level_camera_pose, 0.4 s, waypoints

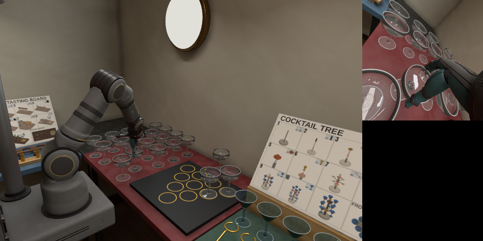R -224 524 1111, 0 100 0, -14 0 99, 77, tips 13 -8 104, 18 82 105, 3 81 105. Base. Camera 1447, 0 31 95, 100 -2 0
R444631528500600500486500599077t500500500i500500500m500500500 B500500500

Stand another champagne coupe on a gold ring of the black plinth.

R445613527500600500491500600062t501532503i499479500m501487499
